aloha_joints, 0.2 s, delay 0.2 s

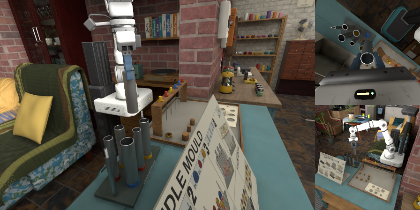R joints 53 20 83 0 77 88, 388 -431 318, 1 0 -100, -63 78 0, 37. Torso joints 502. Base. Camera 667 -841 416, -38 84 -39, 92 40 -5
[0.923, 0.348, 1.444, 0.007, 1.347, 1.539, 0.34, 0.502, 0.000, 0.000, 0.000]

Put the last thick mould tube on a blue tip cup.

[0.960, 0.409, 1.609, 0.003, 1.120, 1.502, 0.00, 0.502, 0.000, 0.000, 0.000]
